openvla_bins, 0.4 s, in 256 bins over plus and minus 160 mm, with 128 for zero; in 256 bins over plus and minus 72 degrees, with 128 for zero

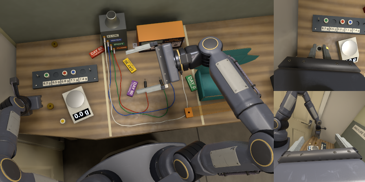R -5 -57 779, -96 25 10, -26 -95 -17, 110. L -413 34 1061, -4 -12 99, 100 -9 3, 21. Base. Camera 1965, 0 -27 -96

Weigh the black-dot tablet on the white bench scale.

128 128 128 128 128 128 255 201 119 133 128 134 150 41 128 128 128
